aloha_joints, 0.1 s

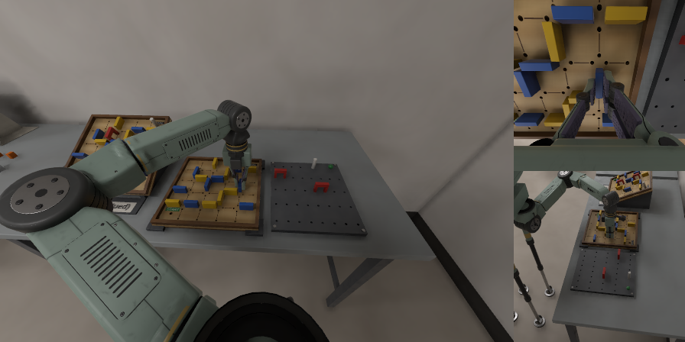R joints -68 105 83 110 74 92 -43, 675 87 48, 0 0 -100, 0 -100 0, 11. Torso joints 578. Base. Camera 240 5 495, 74 4 -67, 6 -100 0
[-1.185, 1.828, 1.444, 1.914, 1.284, 1.598, -0.754, 0.09, 0.578, 0.000, 0.000, 0.000]

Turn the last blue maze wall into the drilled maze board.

[-1.185, 1.823, 1.451, 1.917, 1.291, 1.592, -0.755, 0.00, 0.578, 0.000, 0.000, 0.000]
